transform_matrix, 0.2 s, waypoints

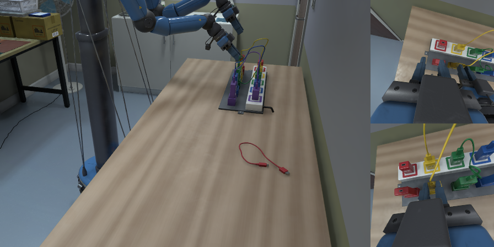R 590 102 976, 70 0 -71, 0 -100 0, 19. L 578 242 1071, 59 2 -81, 3 -100 0, 34. Base. Camera 725 -1523 1478, -21 85 -48, 97 24 0
right matrix: 0.711 0.002 0.703 0.590 0.002 -1.000 0.001 0.102 0.703 0.001 -0.712 0.976; gripper: 0.019
left matrix: 0.805 0.035 0.592 0.578 0.029 -0.999 0.019 0.242 0.593 0.002 -0.806 1.071; gripper: 0.034
base: 0.000 0.000 0.000

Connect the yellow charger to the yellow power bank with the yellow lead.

right matrix: 0.716 0.002 0.698 0.590 0.000 -1.000 0.003 0.102 0.698 -0.002 -0.716 0.976; gripper: 0.030
left matrix: 0.807 0.030 0.589 0.576 0.025 -1.000 0.017 0.242 0.590 0.002 -0.808 1.071
base: 0.000 -0.001 0.000
